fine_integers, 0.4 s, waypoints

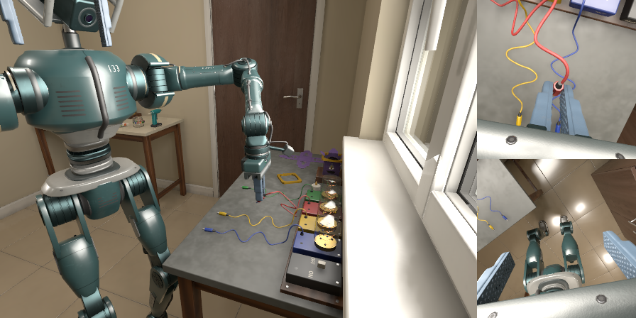R 399 -119 543, 0 0 -100, 0 -100 0, 110. L 488 267 139, 8 4 -100, 38 -93 -1, 11. Base. Camera 897 -258 508, -64 68 -36, 73 68 -1
39948,-11852,54306,31407,-3,-5,11000,48824,26742,13915,-30582,-6025,-1316,1097,0,0,0

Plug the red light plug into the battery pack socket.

39944,-11813,54321,31412,4,-3,11000,60004,20778,14151,-28735,-5701,-7951,43,-5,1,0
